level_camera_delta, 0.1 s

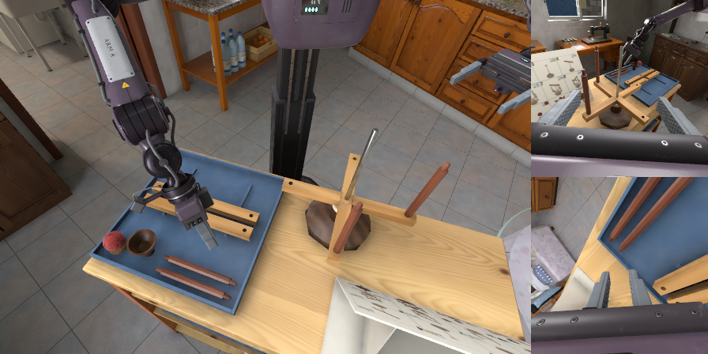R -116 550 275, 37 85 -39, -32 51 80, 27. L 471 329 517, -87 26 -41, -43 0 90, 110. Base. Camera 690, 1 77 64, 100 -1 0

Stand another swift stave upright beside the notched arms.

R469517499520523489500 L500500500 B500500500
